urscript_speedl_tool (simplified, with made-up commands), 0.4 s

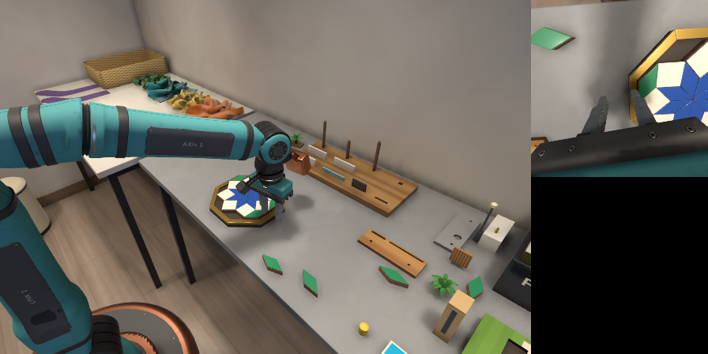R -10 583 626, 0 100 1, -78 -1 63, 39. Base. Camera 637, -3 59 81, 100 5 0

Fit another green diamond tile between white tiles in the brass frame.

speedl(in_tool([-0.010, -0.235, 0.005, 0.00, 0.00, -0.67]), a=5)
rq_move(164)
set_base([0.000, 0.000, 0.000])
